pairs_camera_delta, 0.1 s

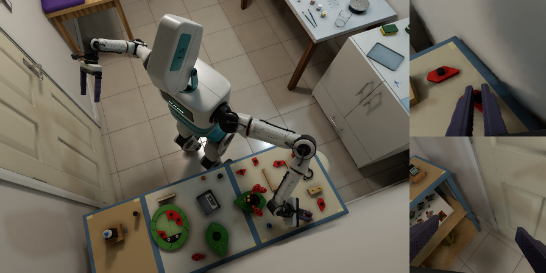R -590 -207 1301, -18 93 33, -75 -35 56, 128. L 512 392 1240, 79 32 53, -13 92 -37, 13. Base. Camera 1339, -3 -38 -92

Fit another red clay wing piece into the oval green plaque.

L: position x=+0 y=-1 z=-2 rotation rx=+0.0 ry=+0.0 rz=+0.0 grip=-13 | base forward=+0 left=+0 turn_left=+0.0
